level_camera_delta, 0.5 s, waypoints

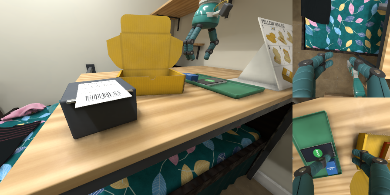R 199 12 415, 0 100 0, -97 0 -25, 53, tips 0 -36 145, 12 35 147, -12 35 146. L -436 -6 70, -8 98 17, 90 0 44, 39, tips 0 29 145, 12 -28 146, -12 -28 146. Base. Head -26 24. Camera 978, 0 41 91, 100 0 0

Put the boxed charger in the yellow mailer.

R539522588500487500501t500500500i500500500m500500500 L500500500500500500501t500501500i500499500m500499500 B500500500 E500501
